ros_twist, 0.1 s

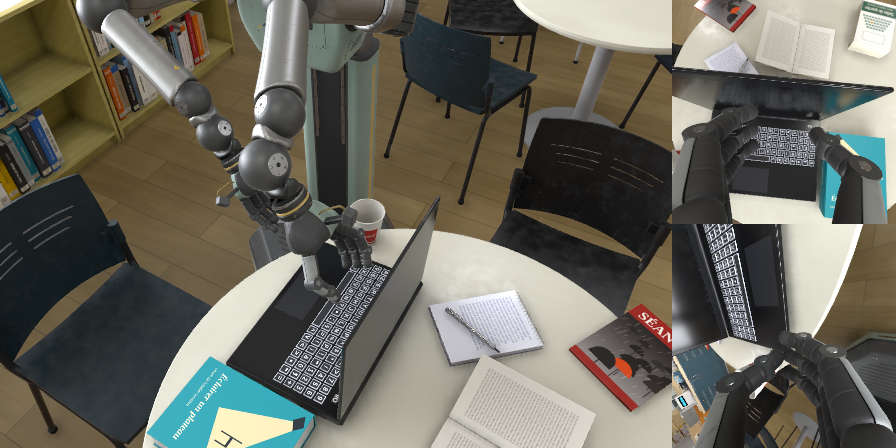R 495 166 109, 5 62 -78, -5 -78 -62, 0, tips 0 -9 145, 23 4 147, 0 6 147, -23 3 146. L 693 427 279, -3 53 -85, 100 -1 -3, 59, tips 0 39 145, 23 -38 147, 0 -38 147, -23 -38 147. Camera 1212 692 1014, -61 -33 -72, -46 89 -2

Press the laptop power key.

right_twist: {linear: {x: 0.000, y: 0.000, z: 0.000}, angular: {x: 0.00, y: 0.00, z: 0.00}}
right_gripper: {position: 0.000}
right_thumb: {thumb_x: 0.000, thumb_y: 0.093, thumb_z: -0.063}
right_index: {index_x: 0.000, index_y: -0.062, index_z: -0.031}
right_middle: {middle_x: 0.000, middle_y: -0.060, middle_z: -0.032}
right_ring: {ring_x: 0.000, ring_y: -0.057, ring_z: -0.031}
left_twist: {linear: {x: 0.082, y: -0.037, z: -0.166}, angular: {x: -0.08, y: -0.83, z: 0.70}}
left_gripper: {position: 0.060}
left_thumb: {thumb_x: 0.000, thumb_y: 0.000, thumb_z: 0.000}
left_index: {index_x: 0.000, index_y: 0.000, index_z: 0.000}
left_middle: {middle_x: 0.000, middle_y: 0.000, middle_z: 0.000}
left_ring: {ring_x: 0.000, ring_y: 0.000, ring_z: 0.000}
